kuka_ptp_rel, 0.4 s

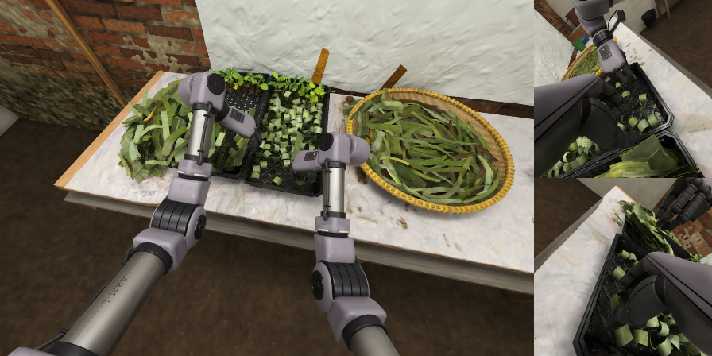R joints 43 -17 67 22 -96 -64, 604 -25 64, -1 0 -100, 18 98 0, 23, tips 15 27 124, 22 64 126, 5 65 125, -12 42 59, -27 39 54. L joints 54 1 66 41 -111 -68, 632 169 153, 0 -1 -100, -8 100 -1, 35, tips 15 -21 124, 23 -72 125, 5 -71 125, -11 -40 66, -27 -38 60. Torso joints 335. Base. Head 11 60. Camera 225 13 711, 49 10 -87, 20 -98 0

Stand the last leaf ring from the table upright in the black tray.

R: PTP_REL {A1 -1.00, A2 0.52, A3 -4.06, A4 0.30, A5 4.69, A6 -2.56}
R: GRIP(8.5)
R: SET_thumb({thumb_x -0.4, thumb_y 0.3, thumb_z -0.1})
R: SET_middle({middle_x 0.0, middle_y 0.7, middle_z 0.8})
R: SET_ring({ring_x -0.1, ring_y -1.3, ring_z 3.3})
R: SET_little({little_x 0.0, little_y 0.0, little_z 2.1})
L: PTP_REL {A1 -0.01, A2 0.27, A3 0.09, A4 0.22, A5 -0.14, A6 -0.04}
L: GRIP(34.9)
